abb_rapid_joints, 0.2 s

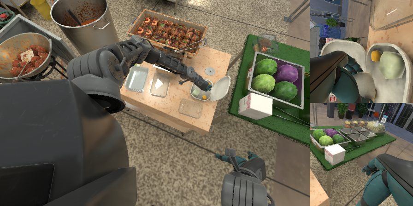R joints 51 27 -63 126 26 -95 84, 451 14 400, 4 28 -96, 100 -6 3, 96, tips 15 -12 123, 21 106 124, 4 106 125, -13 107 122. L joints 19 56 -51 68 136 -5 -131, 566 480 74, 55 39 -74, -58 81 0, 60, tips 16 -10 125, 22 -84 126, 4 -86 125, -13 -80 122. Torso joints 452. Base. Camera 165 56 890, 3 36 -93, 100 -9 0
T_ROB_R: MoveAbsJ [51.0,27.2,-62.7,126.3,26.4,-94.8,83.6], vmax, fine, tool0;
T_ROB_R: g_MoveTo 96.0;
T_ROB_R: Set_thumb [14.9,-12.0,123.1];
T_ROB_R: Set_index [21.1,105.6,124.2];
T_ROB_R: Set_middle [3.9,106.3,125.3];
T_ROB_R: Set_ring [-12.5,106.7,121.6];
T_ROB_L: MoveAbsJ [19.4,55.5,-51.4,68.0,136.1,-4.7,-130.9], vmax, fine, tool0;
T_ROB_L: g_MoveTo 59.8;
T_ROB_L: Set_thumb [16.4,-10.0,124.5];
T_ROB_L: Set_index [21.6,-83.6,125.6];
T_ROB_L: Set_middle [4.3,-85.9,125.3];
T_ROB_L: Set_ring [-12.5,-79.6,121.6];
Set_torso [452.0];
Set_base [0.0,0.0,0.0];

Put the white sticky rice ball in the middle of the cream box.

T_ROB_R: MoveAbsJ [51.0,27.3,-62.7,126.4,26.4,-94.8,83.6], vmax, fine, tool0;
T_ROB_L: MoveAbsJ [17.9,53.6,-48.5,66.1,135.5,-6.0,-132.5], vmax, fine, tool0;
T_ROB_L: g_MoveTo 45.2;
T_ROB_L: Set_thumb [17.2,-27.8,122.5];
T_ROB_L: Set_index [20.7,-72.4,124.6];
T_ROB_L: Set_middle [4.1,-79.8,124.4];
T_ROB_L: Set_ring [-12.6,-79.9,121.6];
Set_base [0.0,0.2,0.0];
